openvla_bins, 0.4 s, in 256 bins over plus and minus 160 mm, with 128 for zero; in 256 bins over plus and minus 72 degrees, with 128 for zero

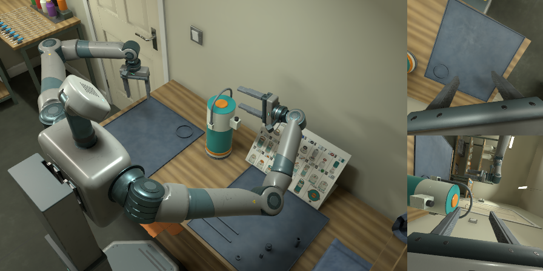R 159 -160 1471, -75 -40 52, -12 -71 -70, 80. L -320 -197 1725, -1 68 73, -99 -11 10, 90. Base. Camera 1393, 1 -68 -73

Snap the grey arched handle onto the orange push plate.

done
